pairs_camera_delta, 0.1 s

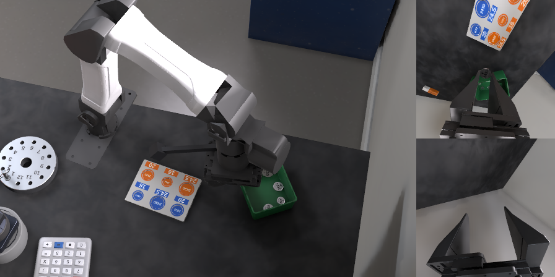R -255 481 1051, 76 56 32, 64 -70 -31, 75. L 8 72 1289, 7 50 86, 16 -86 48, 23. Camera 1269, -1 -46 -89

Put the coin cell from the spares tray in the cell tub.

R: position x=+0 y=+0 z=+0 | L: position x=+25 y=-2 z=-2 rotation rx=+0.6 ry=-4.7 rz=-5.6 grip=-3
